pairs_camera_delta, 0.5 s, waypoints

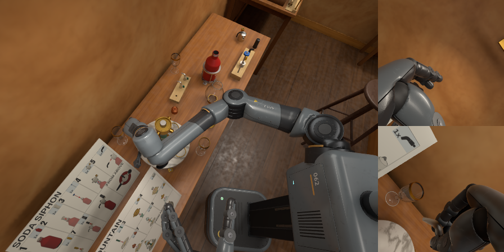R -199 25 817, 13 8 99, -85 -50 16, 5, tips 16 35 123, 24 56 125, 6 58 125, -14 43 57. L 22 152 371, -9 -93 36, 99 -4 15, 96, tips 17 13 122, 29 -106 123, 6 -107 125, -18 -107 121. Base. Camera 1012, 10 -43 -90

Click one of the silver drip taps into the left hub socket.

R: position x=+36 y=+52 z=+8 rotation rx=+11.3 ry=+8.8 rz=-5.7 grip=-5 thumb thumb_x=+3 thumb_y=+25 thumb_z=-10 index index_x=-1 index_y=-14 index_z=-6 middle middle_x=+0 middle_y=-13 middle_z=-6 ring ring_x=+0 ring_y=+0 ring_z=+0 | L: position x=+1 y=+0 z=+0 rotation rx=+0.0 ry=+0.0 rz=+0.0 | base forward=+0 left=+0 turn_left=+0.0
